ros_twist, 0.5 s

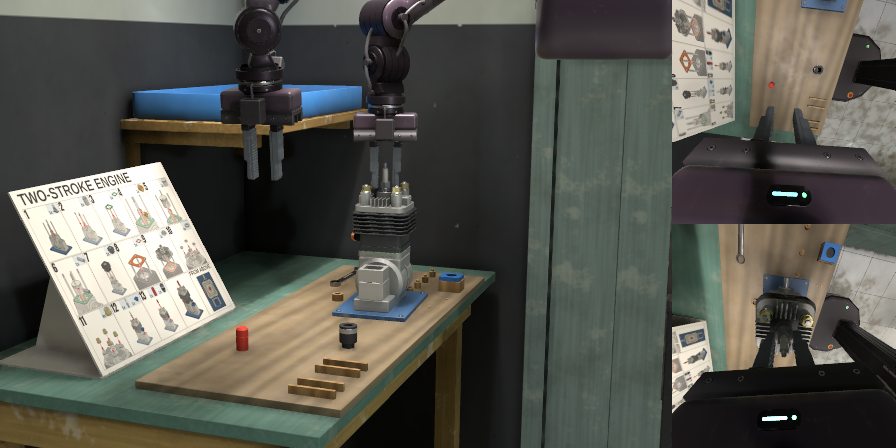R 443 -230 238, 0 0 -100, -97 -25 1, 25. L 521 119 293, 1 -11 -99, -100 -5 0, 26. Base. Camera -92 1473 475, 34 -92 -17, -94 -35 0

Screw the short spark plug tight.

right_twist: {linear: {x: -0.001, y: 0.001, z: 0.001}, angular: {x: 0.00, y: 0.00, z: 0.09}}
right_gripper: {position: 0.019}
left_twist: {linear: {x: 0.000, y: 0.000, z: 0.000}, angular: {x: 0.00, y: 0.00, z: 0.00}}
left_gripper: {position: 0.026}
cmd_vel: {linear: {x: 0.000, y: 0.000}, angular: {z: 0.000}}
